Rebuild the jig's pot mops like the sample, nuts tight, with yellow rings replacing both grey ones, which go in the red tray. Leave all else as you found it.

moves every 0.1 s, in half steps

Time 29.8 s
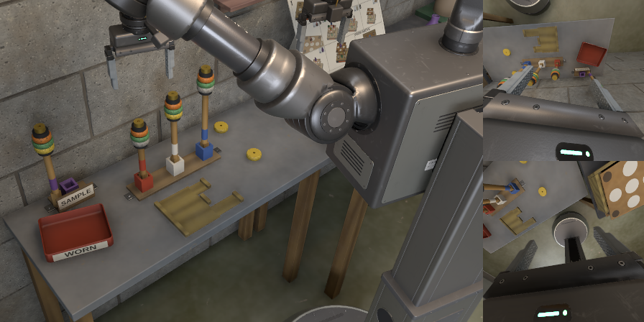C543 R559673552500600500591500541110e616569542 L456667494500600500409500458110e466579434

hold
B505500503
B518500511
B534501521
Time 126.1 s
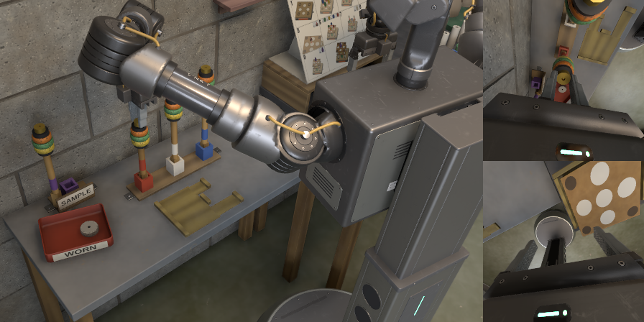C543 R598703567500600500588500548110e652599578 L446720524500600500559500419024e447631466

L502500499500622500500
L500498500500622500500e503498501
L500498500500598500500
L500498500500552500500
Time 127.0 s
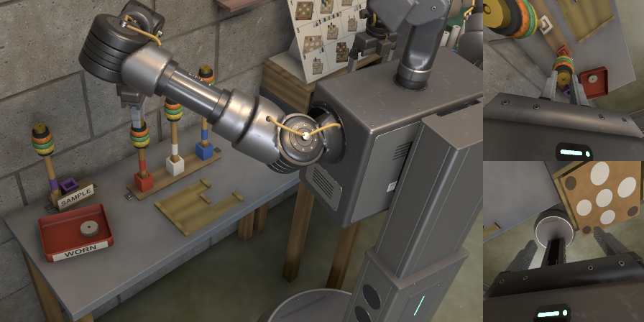C543 R599703567500600500588500548110e652599578 L446720524500600500488500401024e448630466

hold
hold
L500500500500474500500
L500500500500430500500
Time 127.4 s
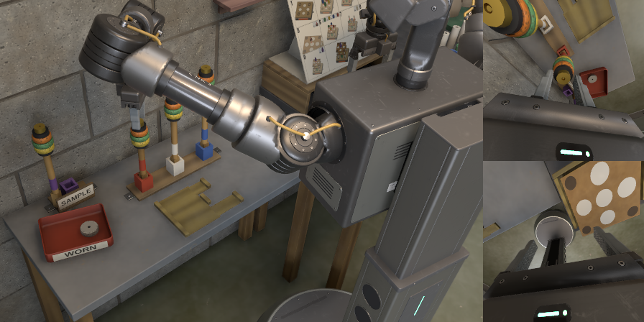C543 R599703567500600500588500548110e652599578 L446720524500600500493500400039e448630466

L500500500500396500500
L502500499500382500500
L502500499500378500500
L499500498500380500500
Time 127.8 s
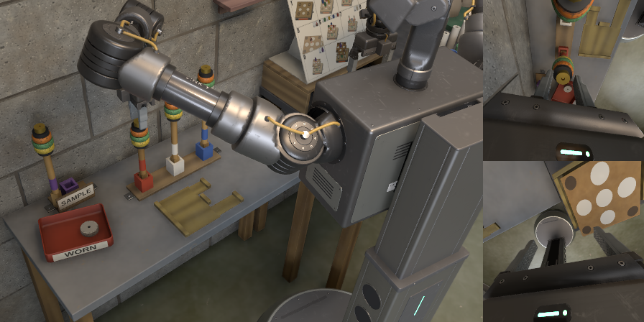C543 R599703567500600500588500548110e652599578 L446720524500600500564499423039e446634466

L500500500501378502500
L500500500500380500500e497508497
L502500499500380500500
L500500500500378500500e501494497
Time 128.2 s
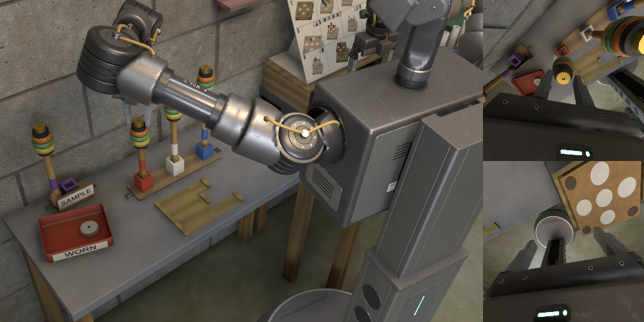C543 R599703567500600500588500548110e652599578 L446720524501600500600499496039e445636465

L500500500500378500500
L501498502500380500500e500498500
L502500499500378500500
L500500500500380500500e502494499
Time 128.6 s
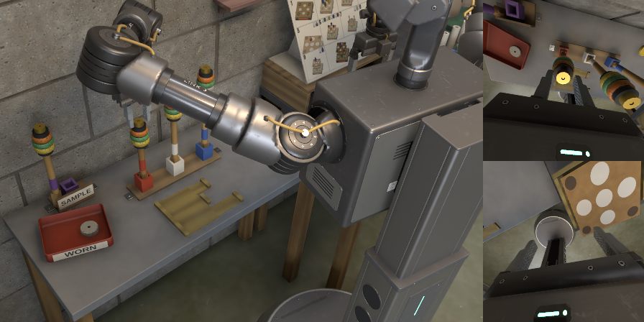C543 R599703567500600500588500548110e652599578 L446720524501600500569500572039e445636465

L500500500500380500500
L500498500501380502500e502496499
L502500499500378500500
L500500500500378500500e500500500
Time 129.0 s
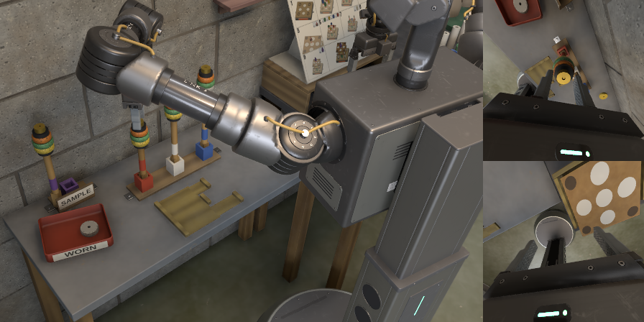C543 R599703567500600500588500548110e652599578 L446720524500600500494500600039e445636465

L500500500500378500500e503492501
L500500500500380500500
L502500499500378500500
L500500500500378500500e500500500
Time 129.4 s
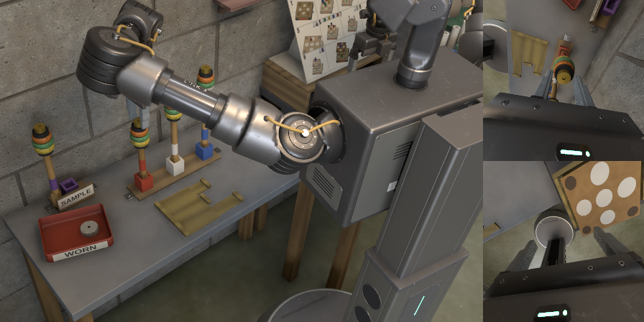C543 R599703567500600500588500548110e652599578 L446720524500600500421500562039e445636465

L500500500500380500500e503492503
L500498500500380500500
L502498499500378500500e497506499
L500500500500378500500
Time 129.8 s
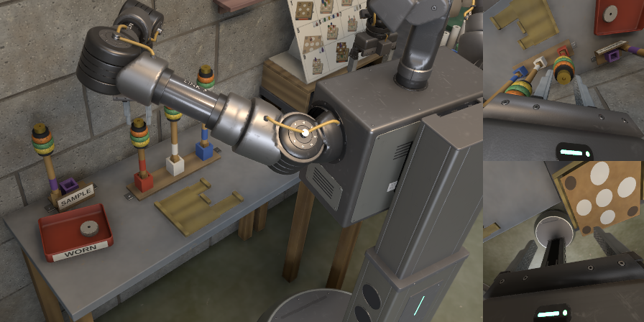C543 R599703567500600500588500548110e652599578 L446720524500600500401500483039e445636465

L500500500501380502500e503492501
L500500500500380500500e504488500
L500498500500404500500
L500500500500448500500
